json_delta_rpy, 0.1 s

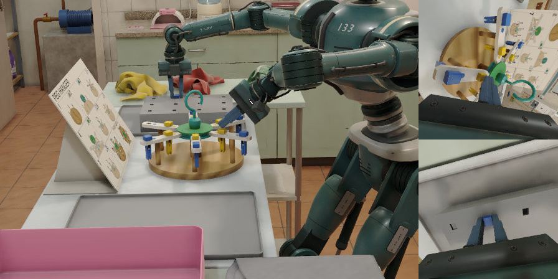R 379 -610 78, -1 -1 -100, -94 34 1, 20. L 405 -85 130, 63 -43 -65, 53 -37 76, 0. Base. Camera 1038 1613 697, -31 -89 -32, -94 34 -3

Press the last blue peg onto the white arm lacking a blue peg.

{"right": {"grip": 0.00}}
